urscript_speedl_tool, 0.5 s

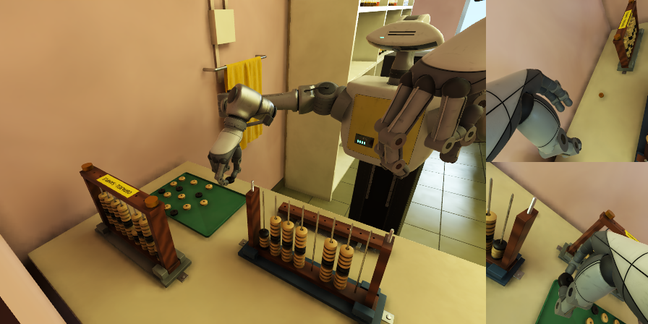R -62 403 604, 0 100 0, -59 0 -81, 10, tips 17 32 122, 18 70 124, 7 47 70, -11 45 62. L 193 144 248, 1 100 0, 97 0 26, 54, tips 13 -16 134, 26 -86 135, 6 -86 135, -11 -44 71. Base. Camera 577, -3 49 87, 100 6 0

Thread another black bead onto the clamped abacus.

speedl(in_tool([0.148, 0.046, -0.148, 0.00, 0.00, 0.00]), a=5) # right
rq_move(255) # right
set_thumb([0.000, 0.000, 0.000]) # right
set_index([0.000, 0.000, 0.000]) # right
set_middle([0.000, 0.000, 0.000]) # right
set_ring([0.000, 0.000, 0.000]) # right
speedl(in_tool([-0.001, 0.001, 0.000, 0.00, 0.00, 0.00]), a=5) # left
rq_move(122) # left
set_thumb([0.000, 0.000, 0.000]) # left
set_index([0.000, 0.000, 0.000]) # left
set_middle([0.000, 0.000, 0.000]) # left
set_ring([0.000, 0.000, 0.000]) # left
set_base([0.000, 0.000, 0.000])
